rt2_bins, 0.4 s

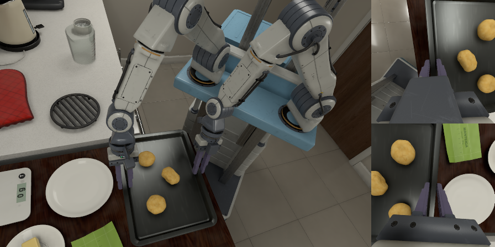R 738 -223 68, 25 23 -94, 67 -74 0, 19. L 571 -41 67, 36 12 -93, 67 -72 17, 18. Camera 1000 -50 787, -63 -12 -77, -42 88 20

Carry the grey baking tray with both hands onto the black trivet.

0 105 61 132 128 127 102 254 125 76 132 127 127 102 254
